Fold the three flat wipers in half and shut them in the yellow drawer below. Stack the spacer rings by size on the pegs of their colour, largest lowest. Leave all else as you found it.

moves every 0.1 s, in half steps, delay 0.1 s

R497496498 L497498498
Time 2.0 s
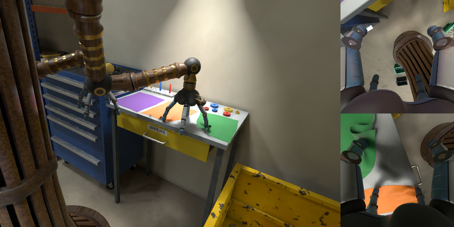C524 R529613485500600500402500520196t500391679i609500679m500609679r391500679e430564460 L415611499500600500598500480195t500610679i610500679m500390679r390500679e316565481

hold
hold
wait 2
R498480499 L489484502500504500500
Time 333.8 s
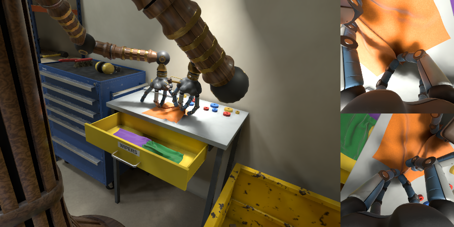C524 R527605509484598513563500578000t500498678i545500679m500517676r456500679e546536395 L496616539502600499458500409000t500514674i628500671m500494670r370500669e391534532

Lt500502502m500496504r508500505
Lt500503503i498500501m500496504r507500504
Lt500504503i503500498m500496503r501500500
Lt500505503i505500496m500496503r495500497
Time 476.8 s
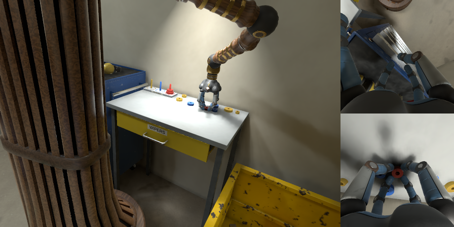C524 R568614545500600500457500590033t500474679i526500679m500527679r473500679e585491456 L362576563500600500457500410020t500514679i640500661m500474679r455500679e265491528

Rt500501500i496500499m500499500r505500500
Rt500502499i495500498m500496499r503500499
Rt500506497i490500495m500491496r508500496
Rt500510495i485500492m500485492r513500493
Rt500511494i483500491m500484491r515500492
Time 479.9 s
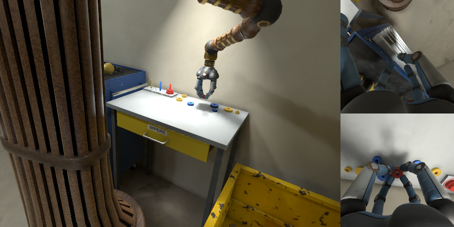C524 R561597552500600500460500591028t500477679i524500679m500524679r476500679e586482459 L362576563500600500457500410020t500514679i640500661m500474679r455500679e265491529

R443486557500508500500
R443486555500508500500
R444484556500510500500e481504568
R444486556500510500500e477504570
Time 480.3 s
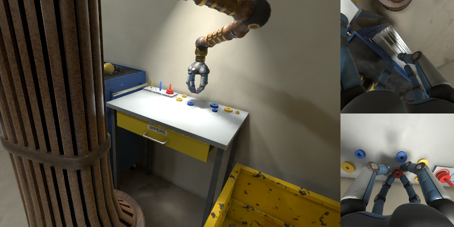C524 R549594565500600500466500594028t500477679i524500679m500524679r476500679e583484472 L362576563500600500457500410020t500514679i640500661m500474679r455500679e265491529

R444486556500508500500e475506566
R443486555502508499500e473506566
R443484555502508499500e472504564
R446484555501508502500e468506566
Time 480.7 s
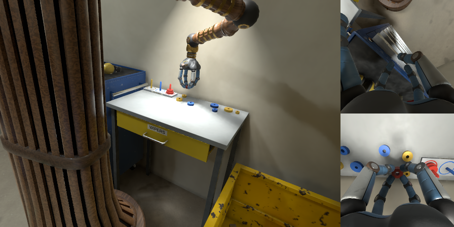C524 R537591577501600500472500596028t500477679i524500679m500524679r476500679e578485486 L362576563500600500457500410020t500514679i640500661m500474679r455500679e265490528

R445488554501508502500e465508565
R441492551502506499500e461510565
R437498547e459510562
R436504545e456512561
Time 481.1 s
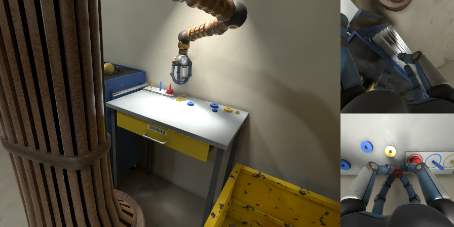C524 R524589590501600500477501597028t500477679i524500679m500524679r476500679e571486500 L362576563500600500457500410020t500514679i640500661m500474679r455500679e265490528

R437506542e456514557
R447504532e462512547
R463502520e474506531
R483502510
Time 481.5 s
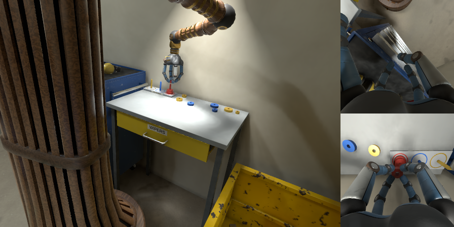C524 R512590598501600499477501597028t500477679i524500679m500524679r476500679e562488512 L362576563500600500457500410020t500514679i640500661m500474679r455500679e265490528

hold
R501498497
R501498497501500502500
hold
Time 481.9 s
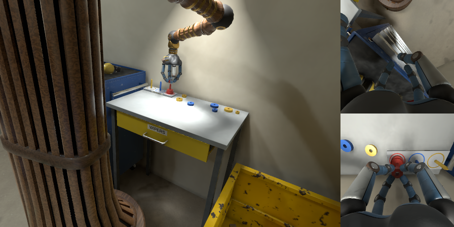C524 R510591599501600500477500597028t500477679i524500679m500524679r476500679e561488514 L362576563500600500457500410020t500514679i640500661m500474679r455500679e265490528

R503504496501502502500
R503508496
R503510496
R503510496
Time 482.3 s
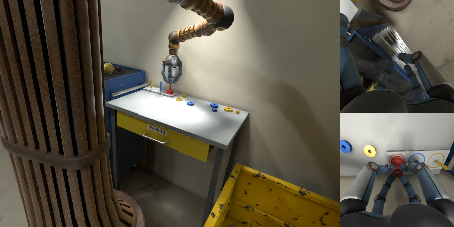C524 R510592599500600500478500598028t500477679i524500679m500524679r476500679e561489513 L362576563500600500457500410020t500514679i640500661m500474679r455500679e265490528

R501510497
R501510497
R501510497
R501510497
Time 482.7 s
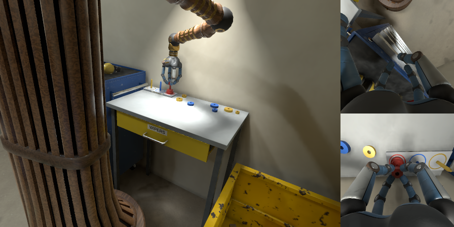C524 R510595599499600500478500598028t500477679i524500679m500524679r476500679e560491513 L362576563500600500457500410020t500514679i640500661m500474679r455500679e265490528

R501508497
R501508497r515499492
R501510497
R501510497
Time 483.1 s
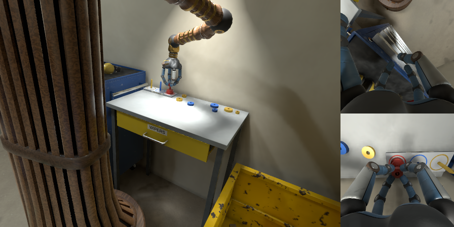C524 R510597599500600500478500598028t500477679i524500679m500524679r476500678e560492513 L362576563500600500457500410020t500514679i640500661m500474679r455500679e265490528

R501510497
R501510497
R501510497
R501510497
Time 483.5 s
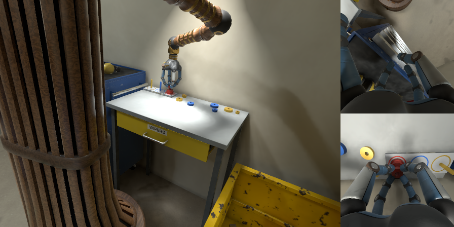C524 R510600599499600500478500598028t500477679i524500679m500524679r476500678e559494513 L362576563500600500457500410020t500514679i640500661m500474679r455500679e265490528

R501510497
R502510499e491502509
R502510499
R503508496
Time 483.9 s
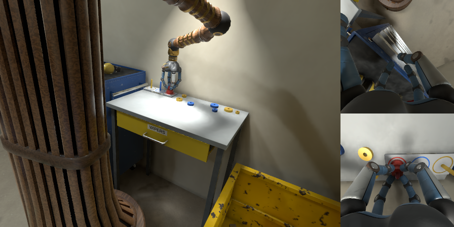C524 R510602600500600500478500598028t500477679i524500679m500524679r476500678e558495513 L362576563500600500457500410020t500514679i640500661m500474679r455500679e265490528

hold
R501500497
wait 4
R503498496
hold
hold
Rt500496499i503500500m500503500r497500500
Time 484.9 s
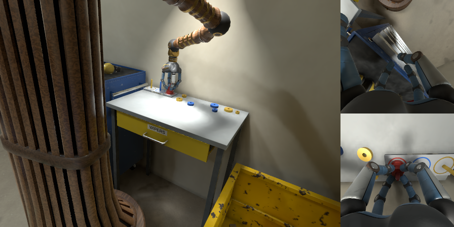C524 R510603599499600500478499598028t500477678i524500679m500524679r476500678e558496513 L362576563500600500457500410020t500514679i640500661m500474679r455500679e265490528

hold
Rt500496499i503500500m500503500r497500500
Rt500496500i503500500m500503500r497500500
Rt500494501i503500500m500503500r497500500
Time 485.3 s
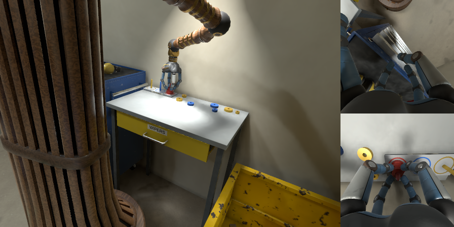C524 R510603599500600500478500598035t500473677i527500679m500527679r474500678e558496513 L362576563500600500457500410020t500514679i640500661m500474679r455500679e265490528

Rt500494501i503500500m500503500r497500500
Ri503500500m500503500r497500500
Ri503500500m500503500r497500500
Ri503500500m500503500r497500500
Ri503500500m500503500r497500500
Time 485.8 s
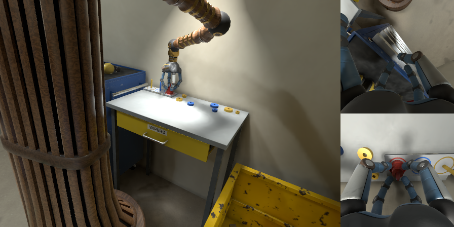C524 R510603599500600500478500598047t500466678i532500679m500532679r469500678e558496513 L362576563500600500457500410020t500514679i640500661m500474679r455500679e265490528

Ri503500500m500503500r497500500
Rt500499501m500503500r497500500
Rm500503500r497500500
R501492497m500503499r497500499
R501482497m500503500r497500500
R503474496m500503500r497500500
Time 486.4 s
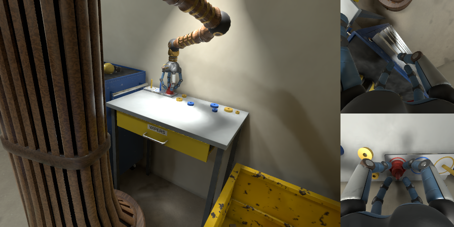C524 R510602599500600500478499598052t500465679i534500679m500537678r464500678e558495513 L362576563500600500457500410020t500514679i640500661m500474679r455500679e265490528

R503470496m500503500r496500500
R504466495m500503500
R510466492497500499500m500503500r496500500
R525466484m500504500r496500501e516476491
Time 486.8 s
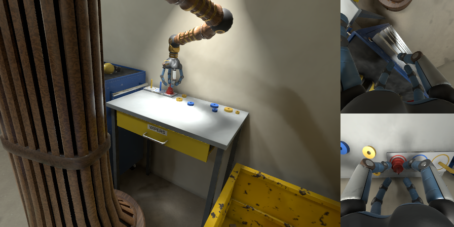C524 R511596599500600500478500598056t500465679i535500679m500540678r460500678e560492512 L362576563500600500457500410020t500514679i640500661m500474679r455500679e265490528

R542468472m500504500r495500501e528476475
R556478464m500504500r496500500e533486461
R564488459m500504500r496500500e533490456
R568498457m500504500r496500500e533494452
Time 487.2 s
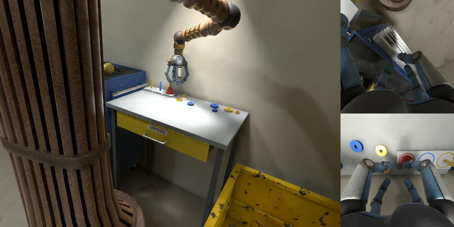C524 R520590593500600500478500598060t500465679i535500679m500545678r455500678e566488506 L362576563500600500457500410020t500514679i640500661m500474679r455500679e265490528

R568504457m500505500r495500500e530498451
R566510458m500505500r495500500e526500453
R566512458m500505500r495500500e524504452
R566512458m500505501r495500501e522502453
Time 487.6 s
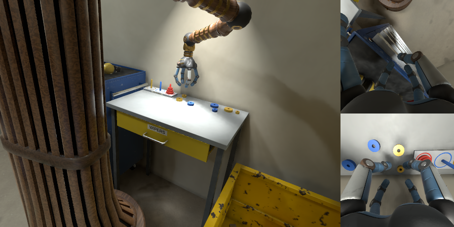C524 R534591585500600500478500598065t500465679i535500679m500550678r450500678e574486495 L362576563500600500457500410020t500514679i640500661m500474679r455500679e265490528

R566512458e520500454
R566512458r498500500e519502455
R566514458m500501500e517502456
R566512458e515500457
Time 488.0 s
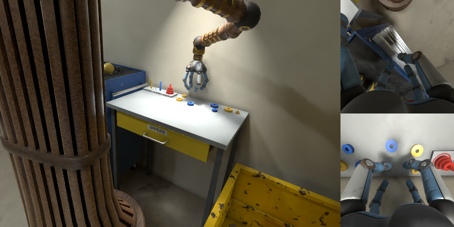C524 R548594576500600500478500598070t500465679i535500679m500554679r446500679e579487483 L362576563500600500457500410020t500514679i640500661m500474679r455500679e265491528

R564512459e513500458
R566512458e512502459
R566512458e510504460
R564512459e509502463
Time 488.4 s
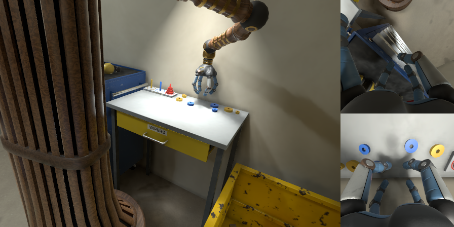C524 R563597568500600500478500598070t500465679i535500679m500555679r446500679e582487473 L362576563500600500457500410020t500514679i640500661m500474679r455500679e265490528

R563516460e507504467
R559524467e502512476
R550532474e498518485
R534536483e495522496
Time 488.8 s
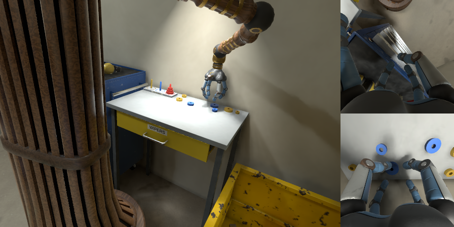C524 R578603559499600499478500598070t500465679i535500679m500555679r446500679e584488465 L362576563500600500457500410020t500514679i640500661m500474679r455500679e265490528

R519532494e493520508
R508524498
R501514497
hold
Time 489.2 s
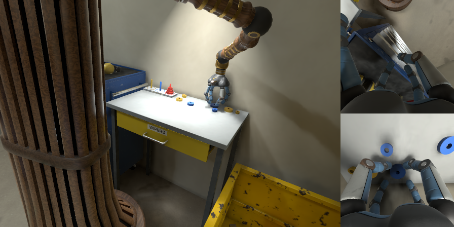C524 R583609558500600499478501598070t500465679i535500679m500555679r446500679e583492464 L362576563500600500457500410020t500514679i640500661m500474679r455500679e265490528

R497498499
hold
hold
hold
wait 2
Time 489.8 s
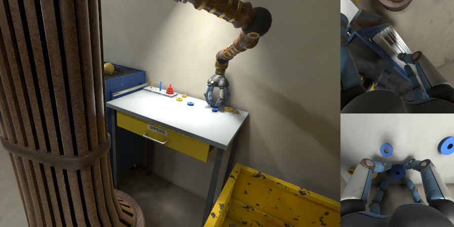C524 R582610558500600499478501598070t500465679i535500679m500555679r446500679e583492464 L362576563500600500457500410020t500514679i640500661m500474679r455500679e265490528

R497498499
hold
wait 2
R499502498
R499504498
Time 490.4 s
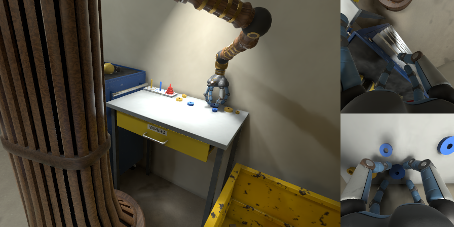C524 R582610558500600499478501598070t500465679i535500679m500555679r446500679e583492464 L362576563500600500457500410020t500514679i640500661m500474679r455500679e265490528

R499508498
R499510498
R498512497
R498512497502500499500
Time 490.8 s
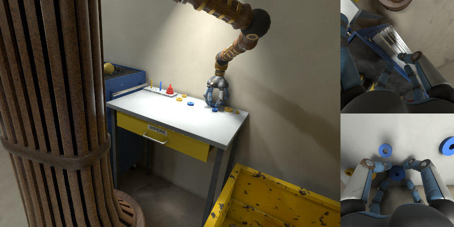C524 R582612558500600499478501598070t500465679i535500679m500555679r446500679e583494465 L362576563500600500457500410020t500514679i640500661m500474679r455500679e265490528

R499510498
R499506498
R499502498
R499500498
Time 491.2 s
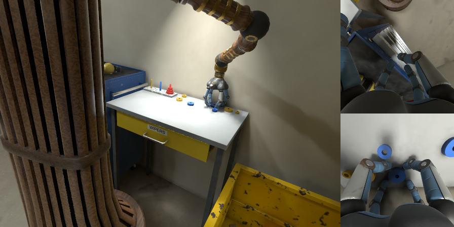C524 R582614558500600500478500598070t500465679i535500679m500555679r446500679e582495465 L362576563500600500457500410020t500514679i640500661m500474679r455500679e265490528

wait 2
Rt500504500i496500500m500497500r502500501
Rt500506500i494500500m500494500r505500501
Rt500506500r505500500
Rt500506499i494500499m500494499r506500499
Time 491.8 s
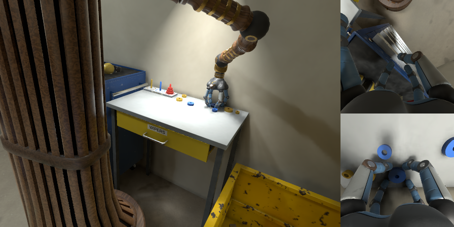C524 R582614558500600500478500598062t500469679i531500679m500551679r448500680e582495465 L362576563500600500457500410020t500514679i640500661m500474679r455500679e265490528

Rt500506499i494500499m500494499r507500499
Rt500506500i494500500m500495500
Rt500505500m500496500r505500500
Rt500505500i495500500m500496500r504500500
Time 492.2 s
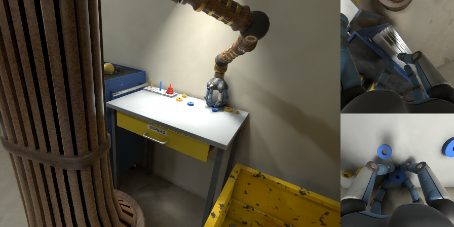C524 R582614558500600500478500598049t500476679i524500679m500545679r455500679e582495465 L362576563500600500457500410020t500514679i640500661m500474679r455500679e265490528

Rt500500499i499500499m500495500r504500500
Rt500502499i498500499m500499500r501500500
Rt500506497i492500496m500494498r506500498
Rt500510496i487500494m500489496r511500496
Rt500511494i484500492m500485494r515500494
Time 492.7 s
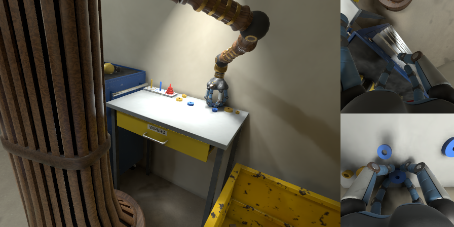C524 R582614558500600500478500598046t500478679i523500679m500543679r457500679e582495465 L362576563500600500457500410020t500514679i640500661m500474679r455500679e265490528

Rt500510495m500485494
Rr514500495
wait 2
R499494498
R499490498
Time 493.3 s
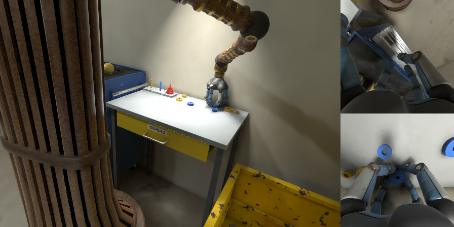C524 R582614558500600500478500598044t500479678i521500678m500543678r458500678e582495465 L362576563500600500457500410020t500514679i640500661m500474679r455500679e265490528

R499484498
R499478498
R499476498
R499478498e504486503
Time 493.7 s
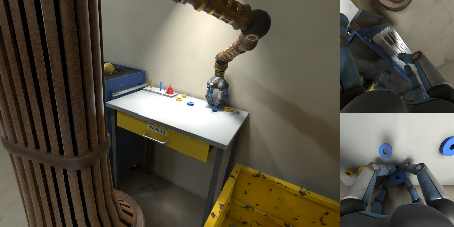C524 R582611558500600500478500598044t500479678i521500678m500543678r458500678e583494464 L362576563500600500457500410020t500514679i640500661m500474679r455500679e265490528

R499486498e502488508
hold
hold
hold
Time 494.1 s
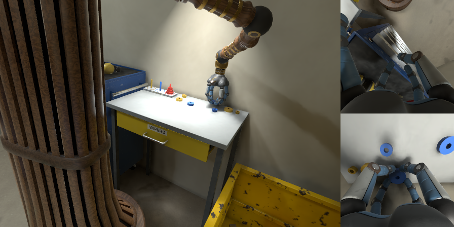C524 R582609558500600500478500598044t500479678i521500678m500543678r458500678e583491464 L362576563500600500457500410020t500514679i640500661m500474679r455500679e265490528

R493480499
R486462499
R476450502501500502500
R466446505
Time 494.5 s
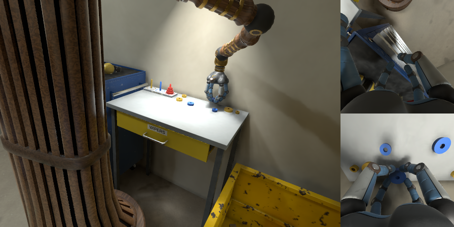C524 R580604558500600500478500598044t500479678i521500678m500543678r458500678e584489463 L362576563500600500457500410020t500514679i640500661m500474679r455500679e265490528

R453454515e502476520
R441470526e496484539
R433482533
R430486535
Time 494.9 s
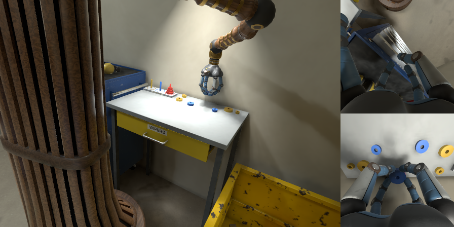C524 R569595562500600500478499598044t500479678i521500678m500543678r458500678e585484466 L362576563500600500457500410020t500514679i640500661m500474679r455500679e265491528

R427486534
R428486531e485500552
R428486531e484500553
R430484535e482500554
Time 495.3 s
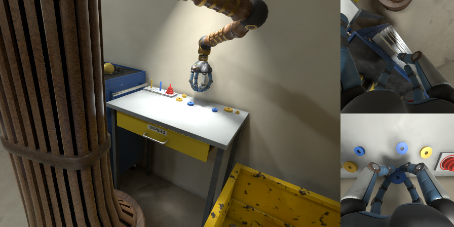C524 R554593570500600500478500598044t500479678i521500678m500543678r458500678e582485475 L362576563500600500457500410020t500514679i640500661m500474679r455500679e265490528

R430486535e480502555
R430486535e479502553
R431486532
R431486532
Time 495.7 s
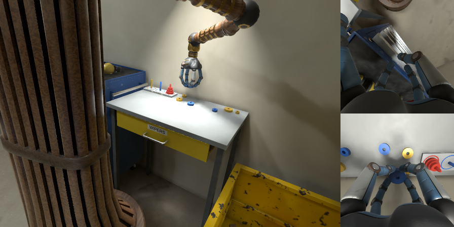C524 R538590578500600500478500598044t500479678i521500678m500543678r458500678e578485486 L362576563500600500457500410020t500514679i640500661m500474679r455500679e265491528

R430488535
R431492536e467504560
R431496536t500508496i487499493m500484494r514501495e463502564
R432498538
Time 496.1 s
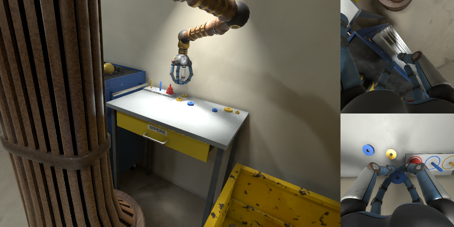C524 R523588586500600500478500598044t500479678i521500678m500543678r458500678e573486497 L362576563500600500457500410020t500514679i640500661m500474679r455500679e265490528

R435498539
R433498540
R433498540e453506559
R435500539e452504557
